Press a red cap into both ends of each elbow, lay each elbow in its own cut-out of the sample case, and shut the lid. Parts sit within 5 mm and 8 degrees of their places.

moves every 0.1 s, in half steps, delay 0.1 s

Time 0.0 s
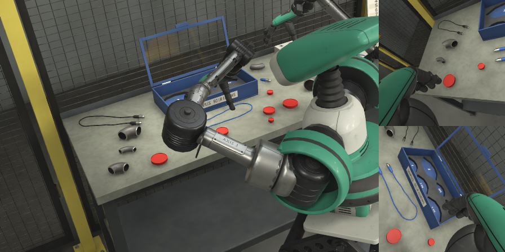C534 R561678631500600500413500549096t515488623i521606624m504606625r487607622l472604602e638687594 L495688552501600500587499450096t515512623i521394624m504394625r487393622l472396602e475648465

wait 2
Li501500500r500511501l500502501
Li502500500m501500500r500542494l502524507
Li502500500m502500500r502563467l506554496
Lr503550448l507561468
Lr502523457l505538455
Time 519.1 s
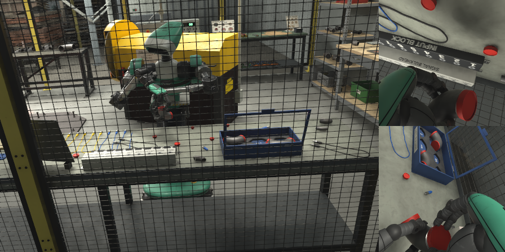C524 R453648662501599489589495454033t516521624i525567625m506570624r490543556l478542551e380653716 L456660665553495415559431541033t516474623i526425626m506425626r490457556l478458551e525633711

hold
hold
R499494502t502528492i497487496m500486495
R499488502498500499500t502524494i498489497m500488496
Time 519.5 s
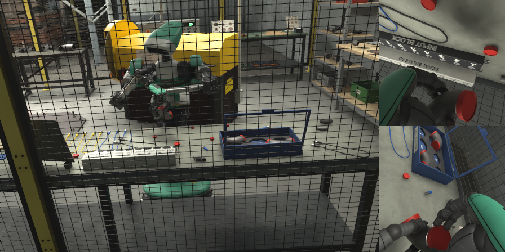C524 R453647662501599489589495454033t515521624i524567625m506570624r490543556l478542551e380653716 L456660665553495415559431541033t515474623i526426626m506425626r490457556l478458551e525633711

R499486502496500499500t501522495i498491498m500489497
R499486502t501520495m500490497
R499490502t501519496i498492498
Rt501518496m500490497
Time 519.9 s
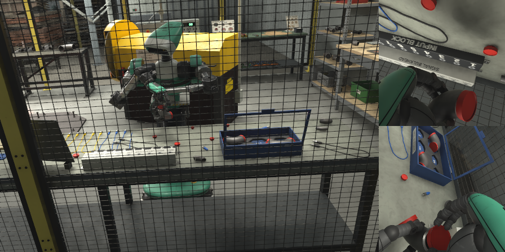C524 R453645662501599487589493455033t515521624i524567626m506571624r490543556l478542551e379652716 L456660665553495415559431541033t515474623i526426626m506425626r490457556l478458551e525633711

Rt501517496
Ri499493498m500491498
Rt501516497 Lt502465485i497520495m500520494
R500502500501500496500
R498504499502500494500
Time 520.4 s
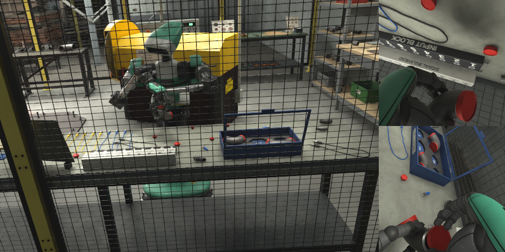C524 R453645662501599488589493455034t515520624i524567625m505571625r490543556l478542551e380652716 L456660665553495415559431541033t515474623i526426626m506425626r490457556l478458551e525633711

R496508499502500494500
R498510499
R500510500501500498500m501491497
R500508500
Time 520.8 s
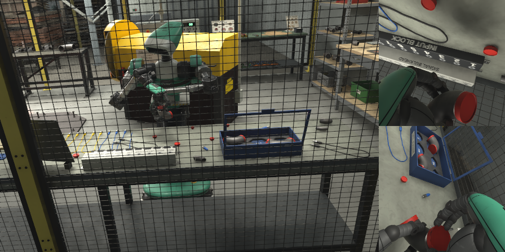C524 R453647661505599489589491454034t515520625i524567625m505570625r490543556l478542551e379654717 L456660665553495415559431541033t513473623i527426626m506424627r490457556l478458551e525633711

R500506500
R500506500
hold
Lt505465485m499522493
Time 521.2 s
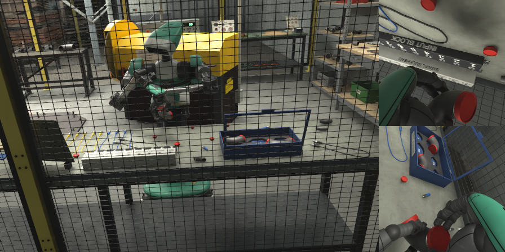C524 R453648661505599489589490455034t515520625i524567625m506570625r490543556l478542551e379654717 L456660665553495415559430541033t513473623i527426626m507424627r490457556l478458551e525633711

hold
hold
R499500502496500501500
R497494501493500502500
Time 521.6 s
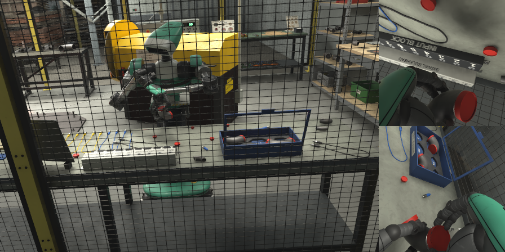C524 R453648661505599488589490455034t515520625i524567625m506570625r490543556l478542551e378655717 L456660665553495415559430541033t514473623i527425626m506424627r490457556l478458551e525633711

R497490501491500503500
R498488499491500503500
hold
R500496500497500501500t501516497i499495499
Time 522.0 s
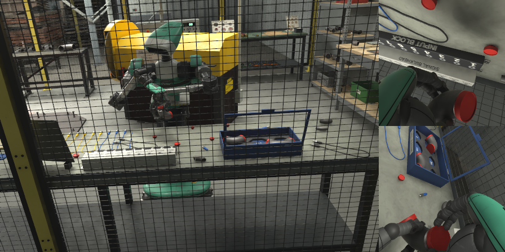C524 R452646661503598482589489455034t516520625i524567625m506570625r490543556l478542551e378654717 L456660665553495415559431541033t514473623i527425626m506424627r490457556l478458551e525633711

hold
hold
R499500502503500499500
R500502500506500496500
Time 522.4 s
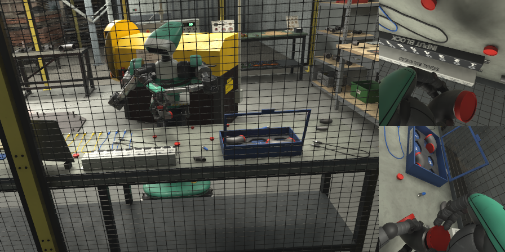C524 R452646661503598482589489455034t516520625i524567625m506570625r490543556l478542551e378654717 L456660665553495415559431541033t514473623i527425626m506424627r490457556l478458551e525633711

R501504498508500494500 Lt506465485
R499506497508500496500
R500508500
R500510500
